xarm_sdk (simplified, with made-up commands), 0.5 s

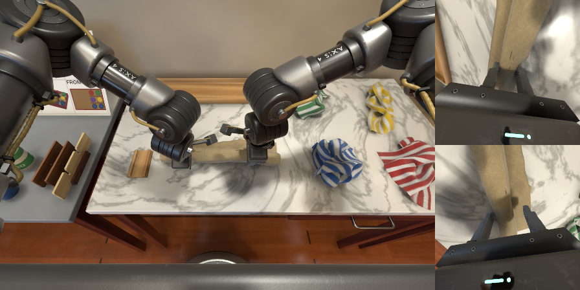R 471 -104 872, 31 -1 -95, 95 -1 31, 64. L 478 98 853, 45 0 -89, -89 0 -45, 36. Base. Head 0 54. Camera 123 0 1392, 58 0 -81, 0 -100 0
right.set_servo_cartesian([470.6, -103.8, 871.9, 162.0, 0.1, 89.3])
right.set_gripper_position(498)
left.set_servo_cartesian([478.0, 97.8, 852.9, -153.1, -0.2, -90.1])
left.set_gripper_position(275)
base.move(0.0, 0.0, 0.0)
head.move(0.1, 54.4)

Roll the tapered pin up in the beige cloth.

right.set_servo_cartesian([476.5, -103.3, 851.5, 153.0, -0.1, 89.8])
right.set_gripper_position(475)
left.set_servo_cartesian([478.3, 97.9, 852.5, -153.0, -0.2, -90.0])
left.set_gripper_position(252)
base.move(-0.1, 0.0, 0.0)
head.move(0.2, 54.4)
